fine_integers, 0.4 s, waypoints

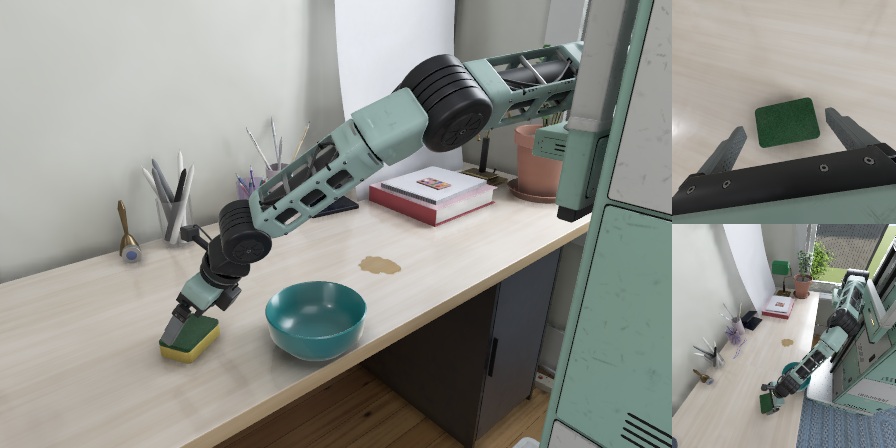R 578 542 63, 49 27 -83, 50 -87 0, 110. Camera -119 783 549, 71 -58 -41, -63 -77 0
57786,54224,6346,-27752,-7365,-8491,11000

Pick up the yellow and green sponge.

58175,54292,5684,-27753,-7367,-8493,11000
